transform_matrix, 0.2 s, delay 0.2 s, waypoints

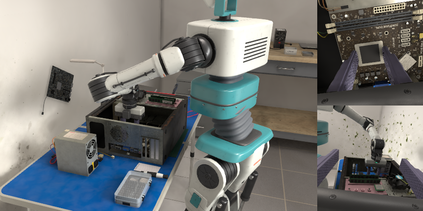R 450 -224 353, -24 97 0, 97 24 0, 128. L 414 174 46, 0 0 -100, -92 -40 -1, 50. Base. Camera -555 1032 739, 63 -68 -38, -73 -68 1
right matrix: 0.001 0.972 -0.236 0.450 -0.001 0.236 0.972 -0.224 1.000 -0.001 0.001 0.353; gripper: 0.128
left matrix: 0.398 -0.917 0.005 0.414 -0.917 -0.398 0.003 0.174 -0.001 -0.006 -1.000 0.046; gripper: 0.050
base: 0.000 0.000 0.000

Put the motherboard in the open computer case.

right matrix: 0.001 0.972 -0.236 0.450 -0.001 0.236 0.972 -0.224 1.000 0.000 0.001 0.353
left matrix: 0.398 -0.917 0.000 0.412 -0.917 -0.398 0.003 0.175 -0.002 -0.001 -1.000 0.045; gripper: 0.040
